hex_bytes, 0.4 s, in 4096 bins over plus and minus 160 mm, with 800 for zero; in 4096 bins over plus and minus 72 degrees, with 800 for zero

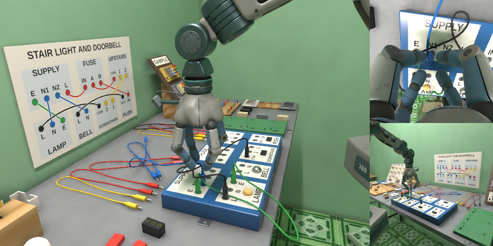R 23 289 568, 1 100 0, 88 0 47, 29, tips 0 -24 158, 24 0 157, 0 24 157, -25 0 157. Base. Camera 396, -2 33 94, 100 5 0

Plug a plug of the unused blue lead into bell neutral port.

88C7EE6A17FB7FA3F4D1C800800800800800800800800800800800800800800800
